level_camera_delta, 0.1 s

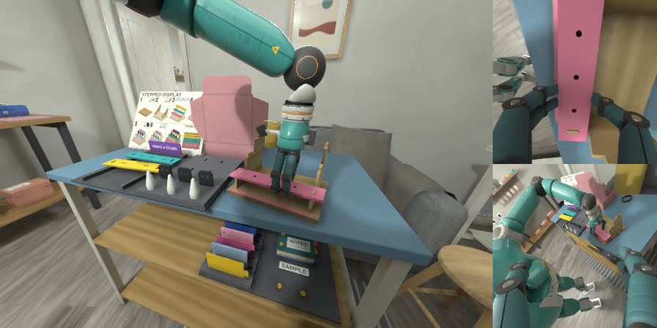R 262 -161 31, -64 55 54, 77 44 46, 126, tips 0 -75 146, 12 74 147, -12 74 147. L 95 197 338, -4 100 0, 50 1 87, 44, tips 0 31 145, 12 -30 147, -12 -30 146. Base. Head 46 23. Camera 251, 0 40 92, 100 0 0

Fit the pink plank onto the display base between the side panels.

R500500500 L500500500500500500506t500504500i500496500m500496500 B500500500
